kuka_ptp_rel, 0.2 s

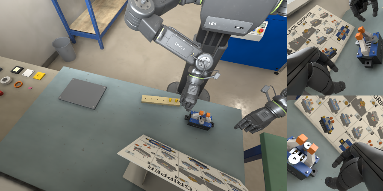R joints 96 32 -118 118 41 -71 104, 494 -80 100, 3 -2 -100, 100 -3 3, 13, tips 12 21 104, 13 58 106, 6 36 62, -8 34 55, -18 33 50. L joints 106 47 -137 109 29 -9 69, 526 132 102, 13 -18 -97, -69 69 -22, 13, tips 12 -21 105, 13 -58 106, 5 -36 62, -9 -34 56, -18 -33 50. Torso joints 774. Base. Camera 855 -166 677, -52 -18 -84, -30 95 -1

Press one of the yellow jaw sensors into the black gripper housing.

R: PTP_REL {A1 1.34, A2 7.43, A3 -2.95, A4 5.31, A5 -2.90, A6 1.33, A7 -0.37}
R: GRIP(13.1)
L: PTP_REL {A1 0.57, A2 -0.05, A3 -0.36, A4 0.16, A5 0.28, A6 0.11, A7 0.03}
L: GRIP(13.1)
SET_torso({t1 -2.1})
